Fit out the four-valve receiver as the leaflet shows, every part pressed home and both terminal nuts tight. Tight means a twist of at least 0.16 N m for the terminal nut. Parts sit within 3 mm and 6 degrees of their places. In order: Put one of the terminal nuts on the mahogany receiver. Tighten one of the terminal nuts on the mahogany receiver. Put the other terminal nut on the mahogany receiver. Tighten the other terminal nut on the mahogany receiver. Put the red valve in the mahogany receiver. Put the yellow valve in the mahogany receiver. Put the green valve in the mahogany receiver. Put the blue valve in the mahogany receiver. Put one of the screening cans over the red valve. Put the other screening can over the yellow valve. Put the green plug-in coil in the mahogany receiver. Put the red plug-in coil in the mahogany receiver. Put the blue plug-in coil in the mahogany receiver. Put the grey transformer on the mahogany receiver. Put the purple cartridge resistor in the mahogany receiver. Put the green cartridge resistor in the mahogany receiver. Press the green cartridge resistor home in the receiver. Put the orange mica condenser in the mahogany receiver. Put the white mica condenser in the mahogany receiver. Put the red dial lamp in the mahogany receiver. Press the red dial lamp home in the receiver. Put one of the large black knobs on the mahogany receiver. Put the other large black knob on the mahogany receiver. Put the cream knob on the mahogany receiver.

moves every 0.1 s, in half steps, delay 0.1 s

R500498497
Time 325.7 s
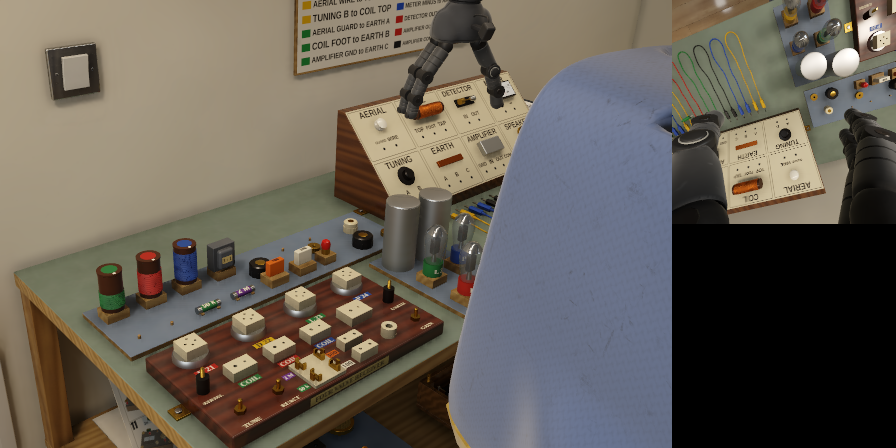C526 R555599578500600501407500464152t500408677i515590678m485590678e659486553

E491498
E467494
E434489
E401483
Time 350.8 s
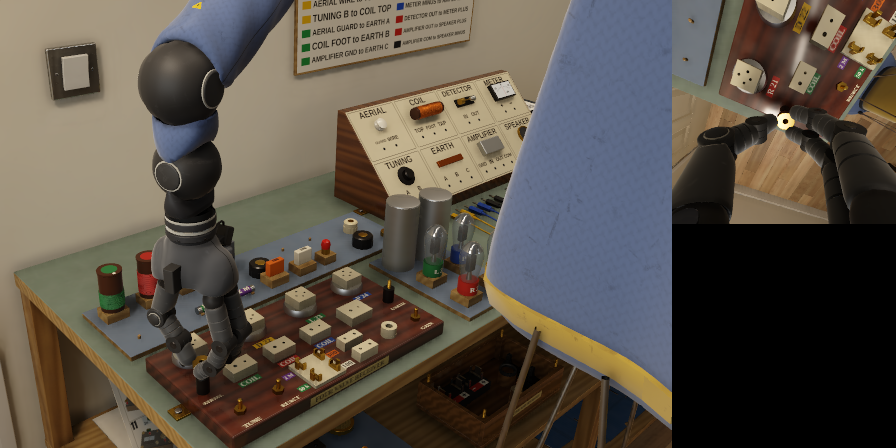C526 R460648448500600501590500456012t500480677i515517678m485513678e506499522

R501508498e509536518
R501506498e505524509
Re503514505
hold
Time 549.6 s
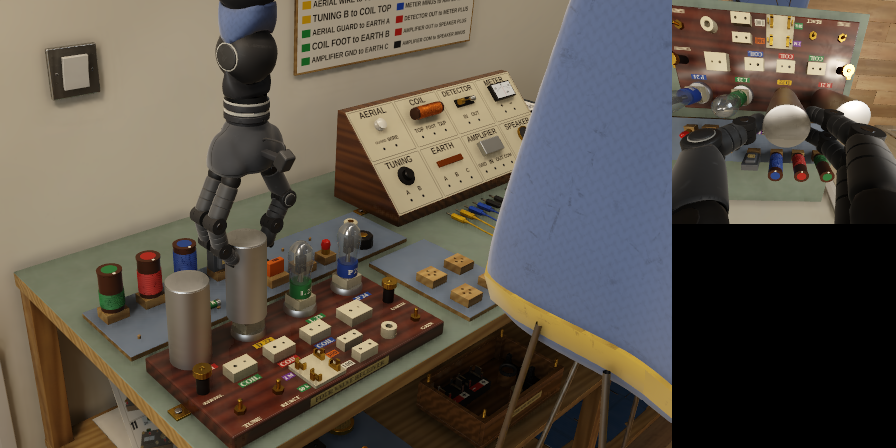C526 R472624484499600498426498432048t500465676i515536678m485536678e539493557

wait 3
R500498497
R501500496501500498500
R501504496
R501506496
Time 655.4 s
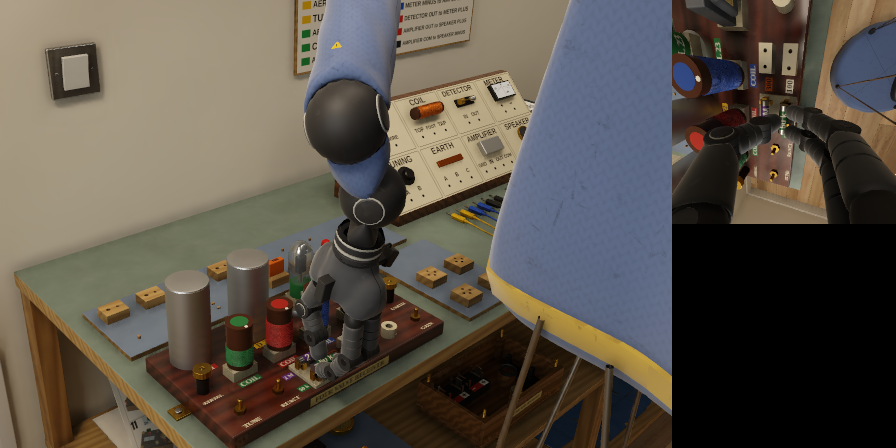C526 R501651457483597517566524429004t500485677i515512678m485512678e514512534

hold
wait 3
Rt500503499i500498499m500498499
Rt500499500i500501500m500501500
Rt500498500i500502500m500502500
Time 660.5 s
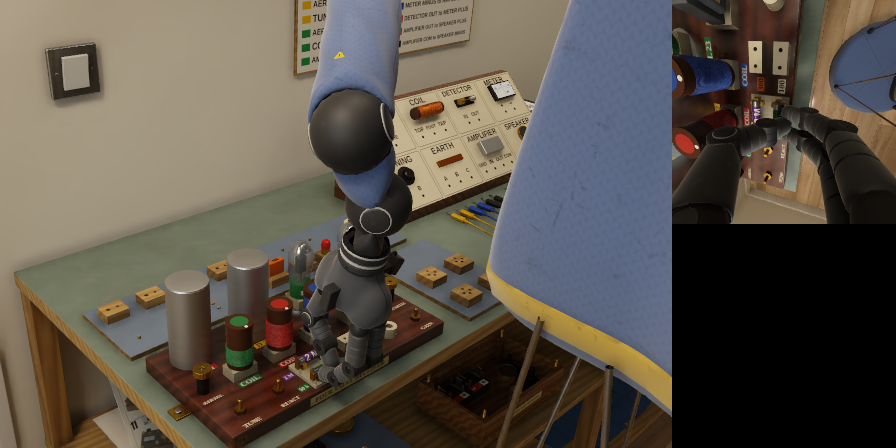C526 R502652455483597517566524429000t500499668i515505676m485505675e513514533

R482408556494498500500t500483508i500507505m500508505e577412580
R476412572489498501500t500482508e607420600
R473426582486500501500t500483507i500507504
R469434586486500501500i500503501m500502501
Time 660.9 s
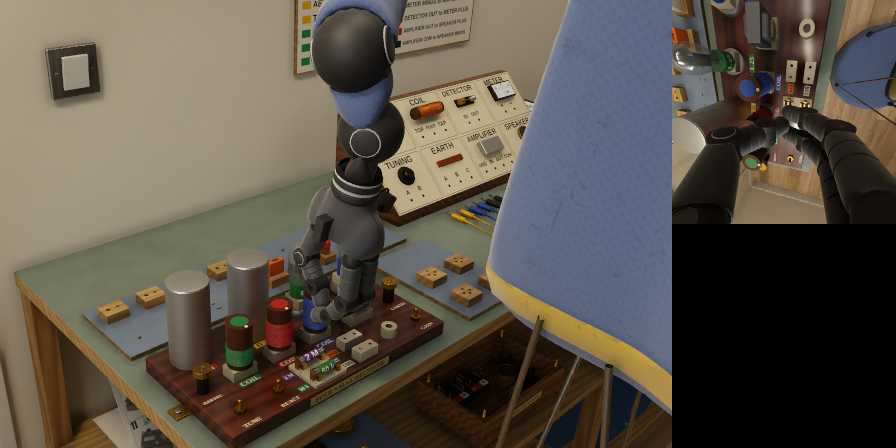C526 R499634466482598512566521428000t500490673i515508679m485509678e528496548

R470452585486498501500i500500499m500499500e628462587
R468458588485498503500i500498499e633462581
R467464592482498503500t500502498i500493497m500493497e637480573
R465480604481498505500t500517491i500482491m500482491e641506569
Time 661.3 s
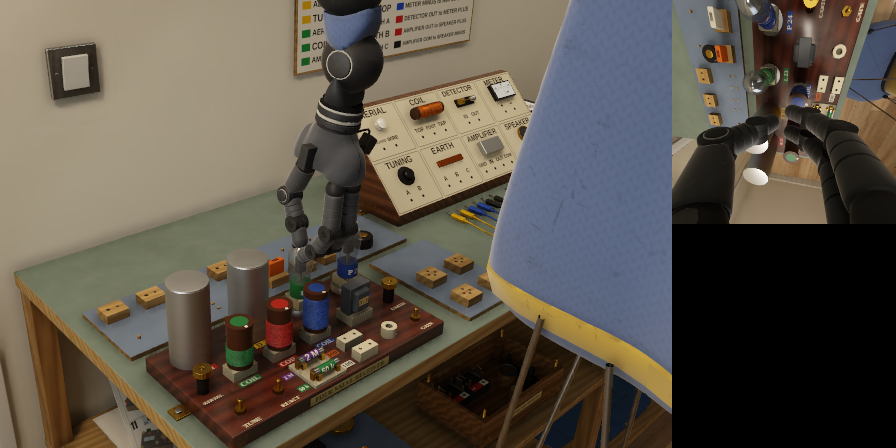C526 R492622486481598501567514427005t500482675i515510679m485511679e555486567

R462500614479498503500t500529483i500474485m500474485e630528560
R463532610481498505500t500526485i500477487m500478487e599548544
R464560598483500504500t500518490i500484491m500485491e568560531
R470576582487500503500t500512493i500489494m500489494e539564519
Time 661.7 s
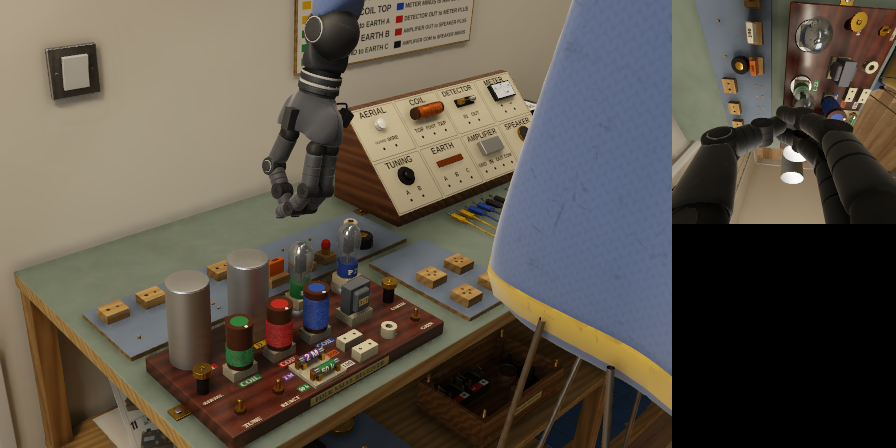C526 R485623509479597487568505427000t500492670i515499674m485499674e579490578

R476578569492500504500t500507496i500493496m500494496
R484568547495500503500t500502499i500497499m500498499
R494554526t500497501i500501501m500502501
R497528510t500491503i500506503m500506503
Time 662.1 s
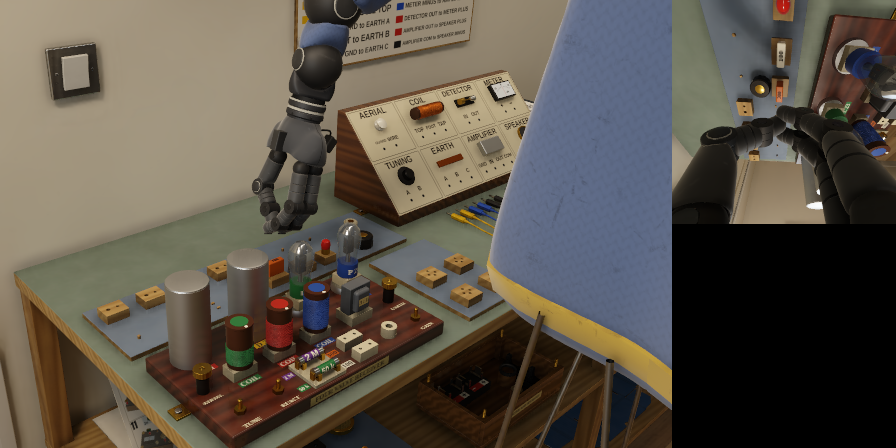C526 R480639525478595479568499427000t500491670i515500674m485500674e585502581

R498510499t500488504i500508503m500508503
Rt500491504m500507503
Rt500506498i500495498m500496498
Rt500523489i500482491m500482491
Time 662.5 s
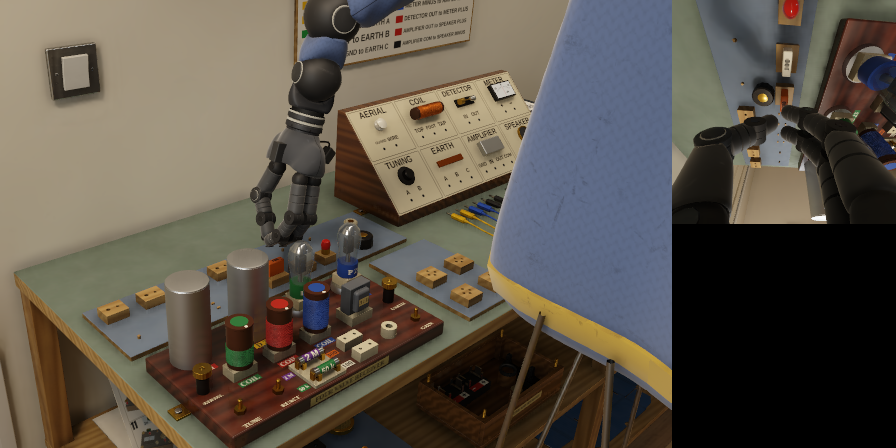C526 R479643527477595479568500427004t500480674i515507677m485507677e585505581

Rt500533482i500474485m500474485
Rt500522487i500482489m500482489
Rt500515492i500487493m500488493
Rt500509495i500491495m500492496
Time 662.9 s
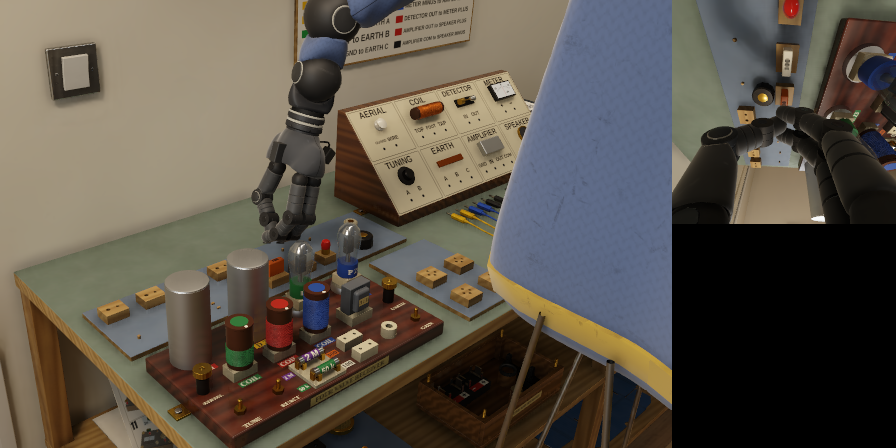C526 R479643527477595479568500427000t500491670i515499674m485500674e585505581

Rt500504498i500496498m500496499
Rt500498500i500500501m500501500
Rt500493502i500504502m500505502
Rt500488504i500508503m500509503
Rt500490504i500508503m500508504
R500500497t500494503i500507502m500506502
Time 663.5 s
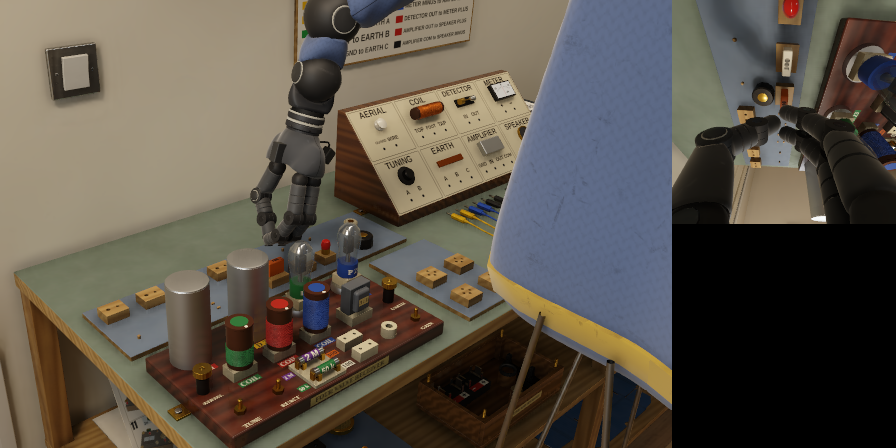C526 R479643527477595479568500427001t500482673i515505677m485506676e585505581

R500506497t500497502i500509502m500509502
R500512497t500496502i500514501m500513501
R500514497t500497501i500513500m500512500
R501512498
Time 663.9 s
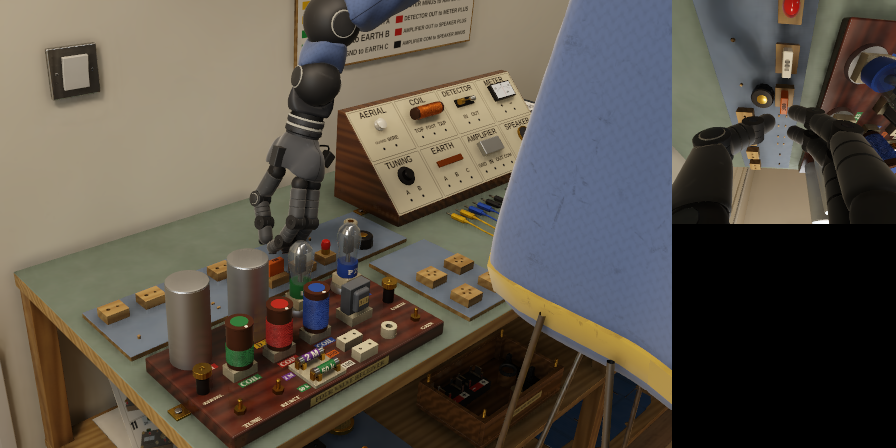C526 R479645527477595479568500427018t500476676i515517679m485518679e584507581

R503512497
R501512496i500501500
R500512497t500501500
R500512497i500499500m500499500
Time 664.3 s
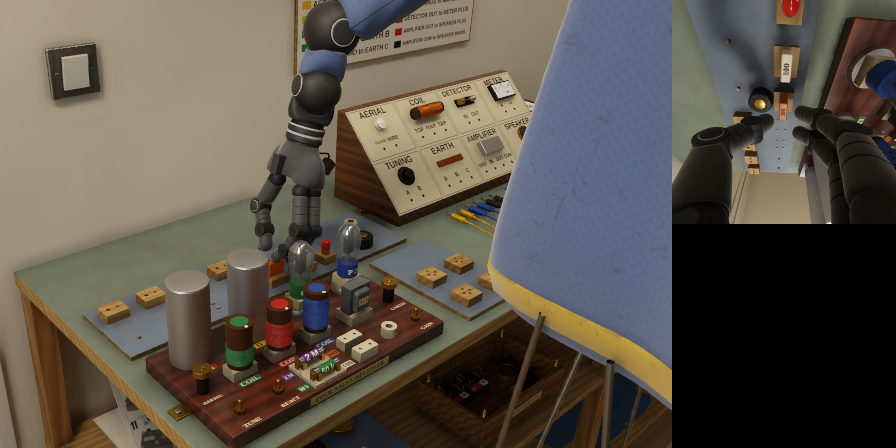C526 R479648526477595479568500427025t500475676i515523678m485523678e584509581

R500512497
R500512497
R500512497
R500512497
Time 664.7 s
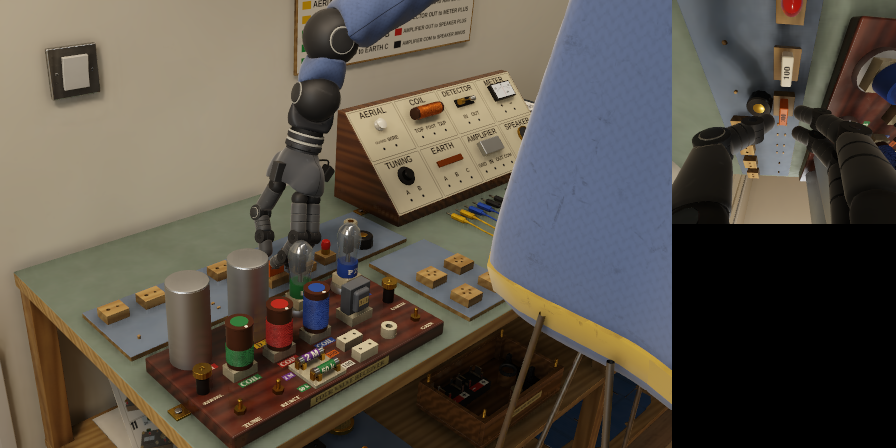C526 R479652526477595479568500427023t500476676i515522678m485522678e583511581

R501512498
R501508498
R500502497
hold
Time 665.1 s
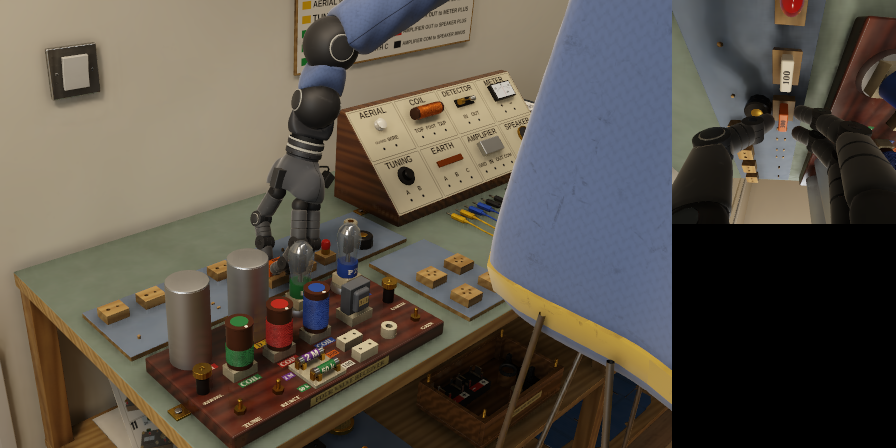C526 R479654527477595479568500427023t500476676i515522678m485522678e583513580

R500498497
Ri500499500m500499500
Rt500504500i500495500m500495500
Ri500495500
Rt500504500i500495500m500495500
Rt500504500i500495500m500495500
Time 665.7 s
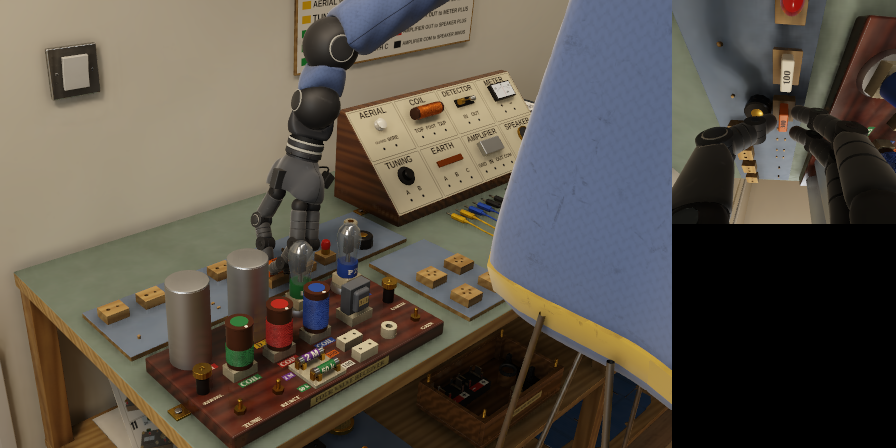C526 R479654526477595479568500427015t500480676i515518678m485518678e583513580

Rt500504500i500495500m500495500
Rt500504501i500495500m500495500
Rt500499500i500499500m500499500
Rt500505498i500496498m500496498
Rt500510495i500492496m500493496
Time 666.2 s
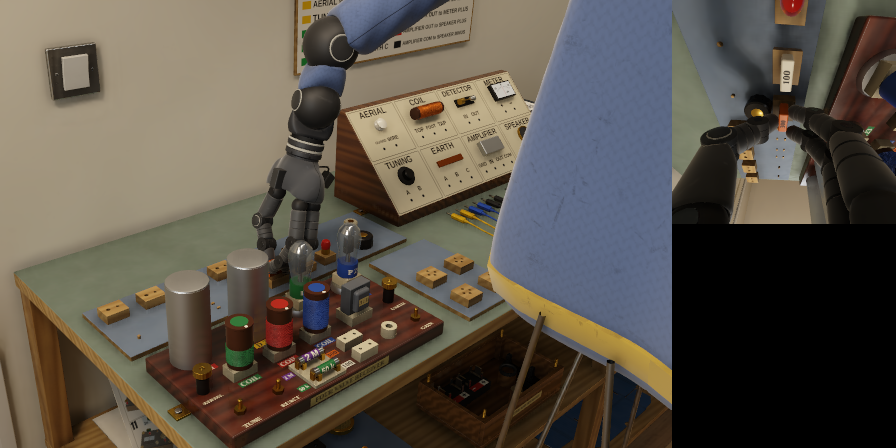C526 R479654526477595479568500427009t500482677i515514679m485514679e583513580

Rt500513495i500491496m500491496
R500494497
R501490496i500491497m500491497
R503486497
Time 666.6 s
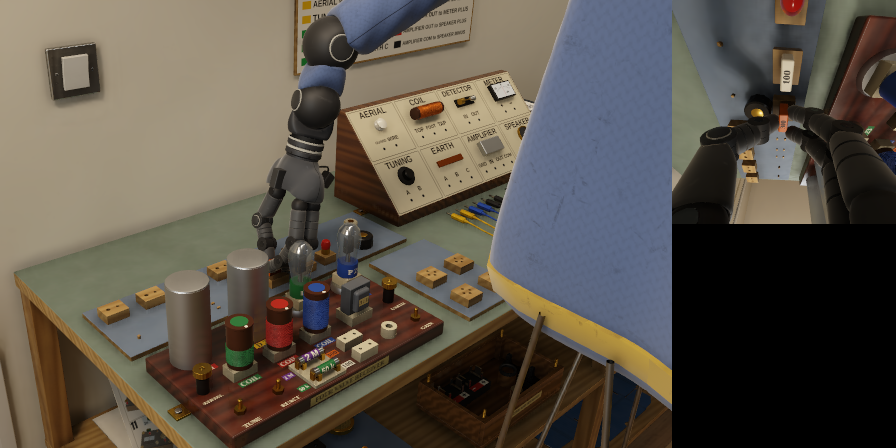C526 R479654526477595479568500427007t500484676i515513678m485513678e583513580

R501482498
R498480499
R498480496
R500480497
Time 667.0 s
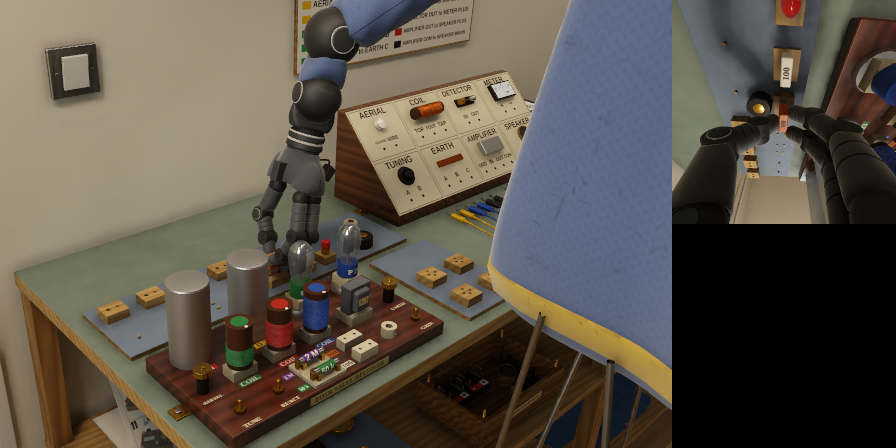C526 R479651527477595479568500427007t500484676i515513678m485513678e584511581

R500482497
R500486497
hold
R500496497
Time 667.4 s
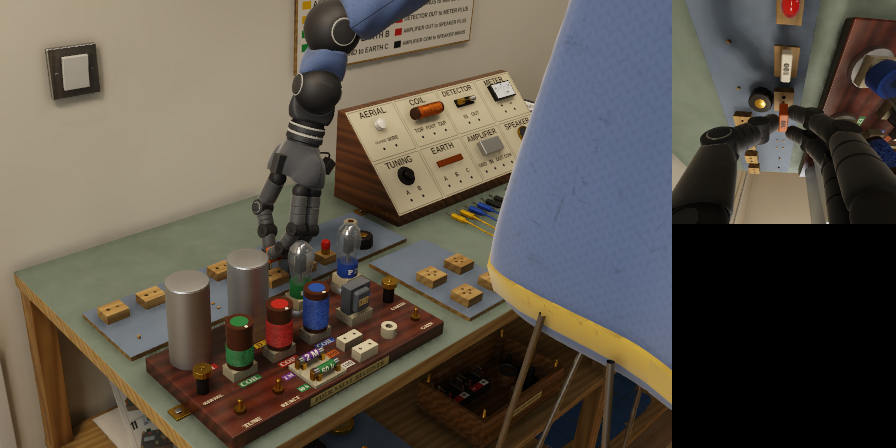C526 R479648526477595479568500427007t500484676i515513678m485513678e585510581

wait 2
R504482493
R507460485
R513432475e515458504
R522410461e516442503
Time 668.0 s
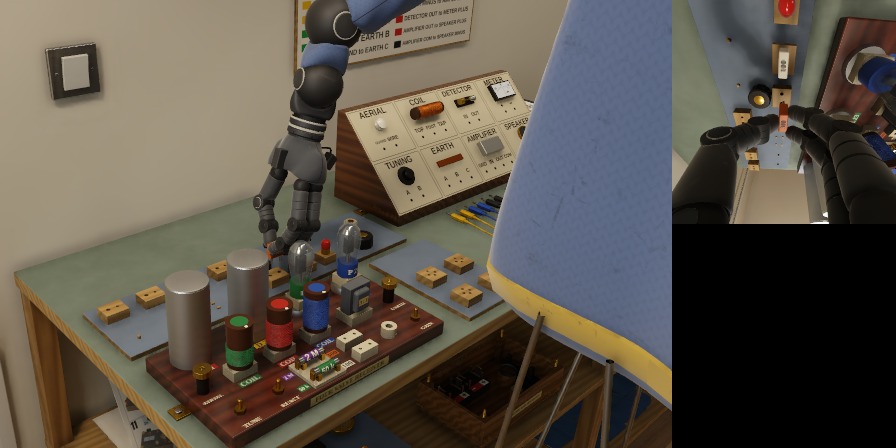C526 R480644525477595479568500427007t500484676i515513678m485513678e586507581

R530394452500498497500
R534388445
R542406428497500497500e521450500
R555438410495500496500e508468496
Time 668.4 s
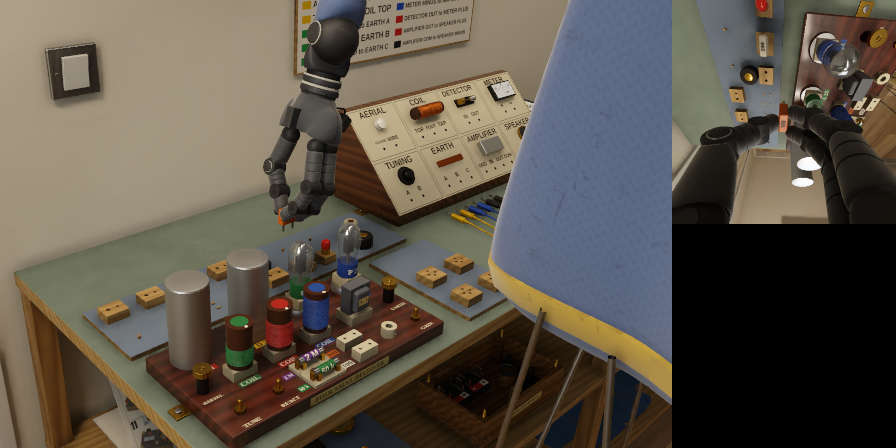C526 R486623516477595479568500427006t500484676i515513678m485513678e590494582

R562476398497500495500e494490498
R563504391497498495500e483516499
R563536394e471540497
R557564404497500497500e467560496
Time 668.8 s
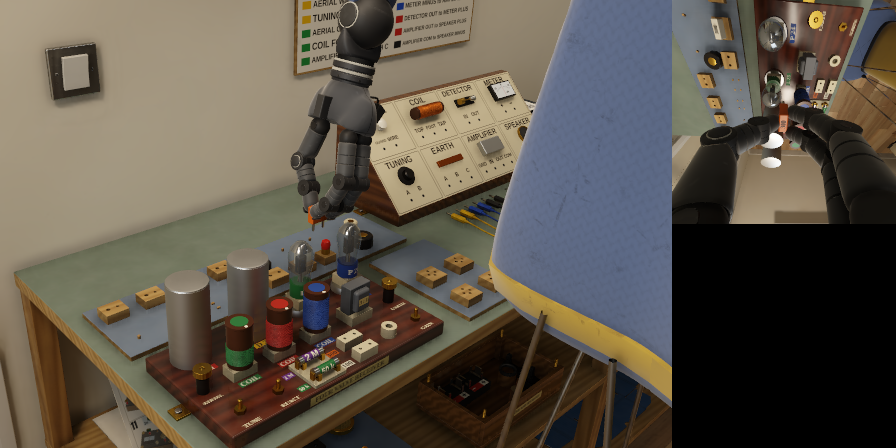C526 R498616495479595477568497427006t500484676i515513678m485513678e589490581

R545586425497500497500e471576497
R532598446e478590498
R519586469e491582498
R510568482e500562500
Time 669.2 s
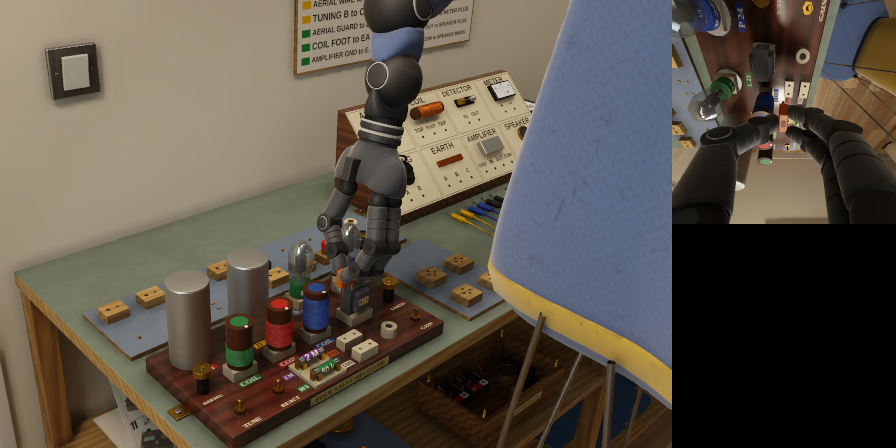C526 R508633479481595476568495427006t500484676i515513678m485513678e581506580

R505542491
R501514496
hold
hold
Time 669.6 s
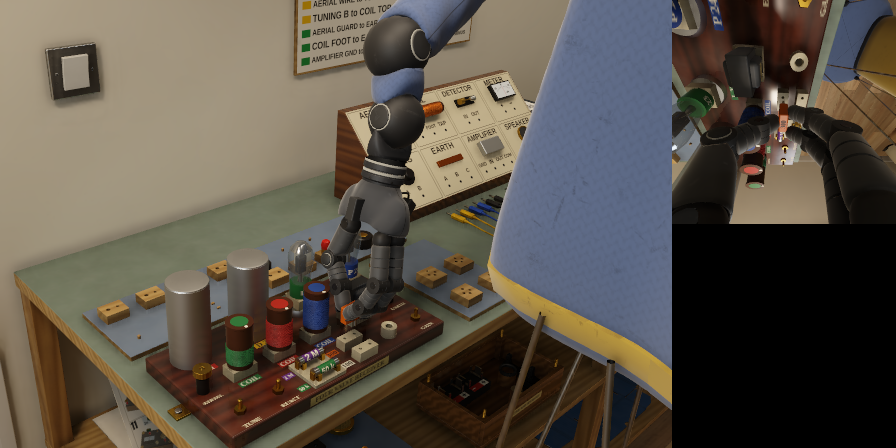C526 R510644477481595476568495427006t500484676i515513678m485513678e579514579

hold
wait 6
R500500497
R500502497499502502500
R503504497
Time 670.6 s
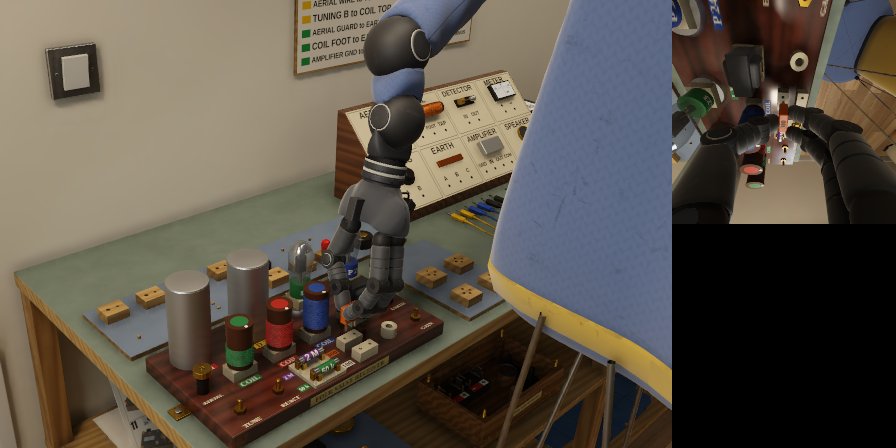C526 R510644477481595475568495427006t500484676i515513678m485513678e579515579

R503504497
R500506497
R498508496
R500508497
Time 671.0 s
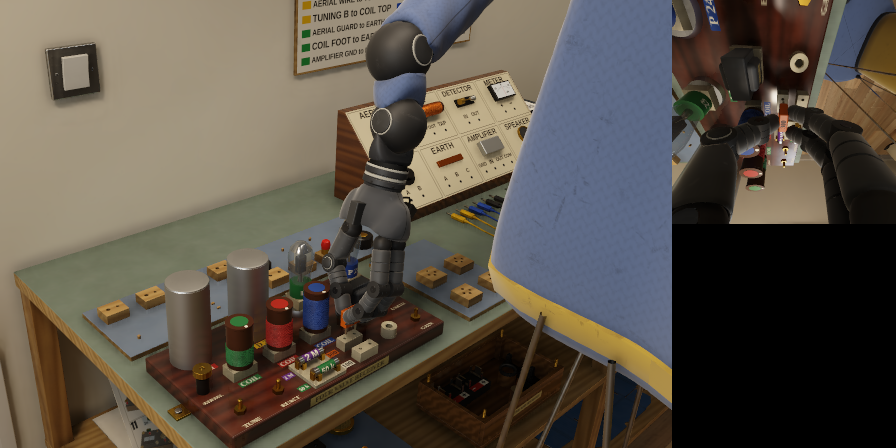C526 R510645477480595475568495427006t500484676i515513678m485513678e581516579

R500508497
R500508497
R500506497
R501506498
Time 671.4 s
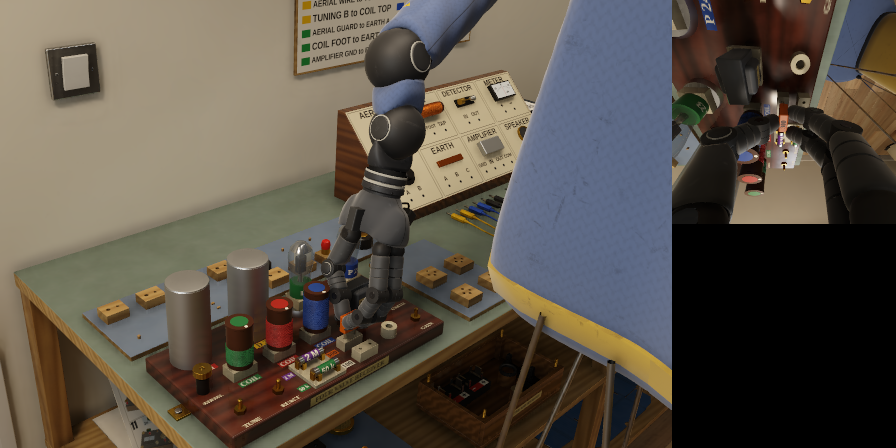C526 R510647477480595475568495427006t500484676i515513678m485513678e581518579

R501508498
R500506497
R500502497
hold
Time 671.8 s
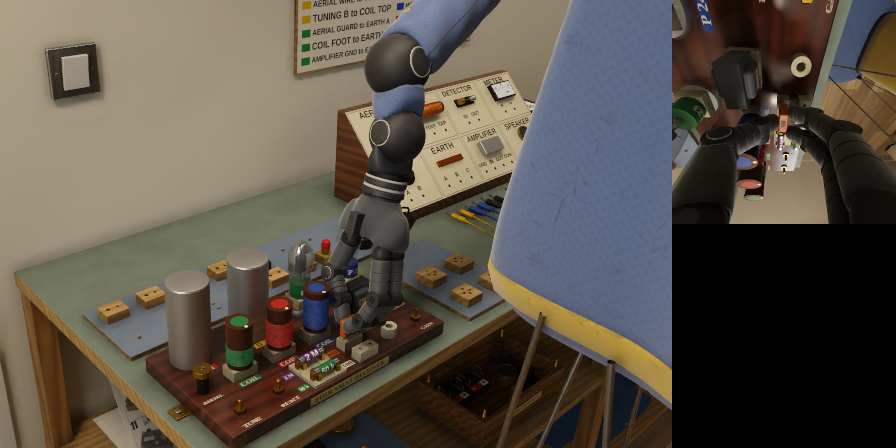C526 R510649477480595475568495427006t500484676i515513678m485513678e581520579

hold
R500498497t500515493i500488494m500488495
R500502497t500526487i500479490m500479491
R500508497t500535479i500472485m500472485
R500510497
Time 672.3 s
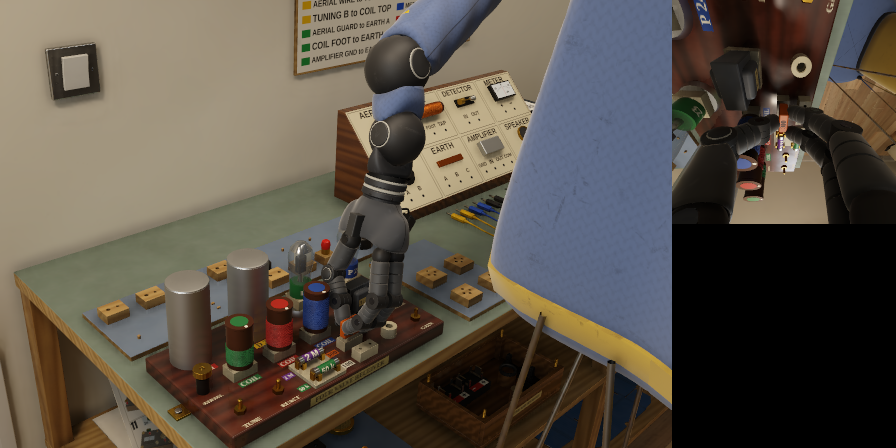C526 R510650477480595475568495427005t500484676i515512678m485513678e581520579

R500510497i500471485m500472485
R501514498
R501518498
R501520498e500512497
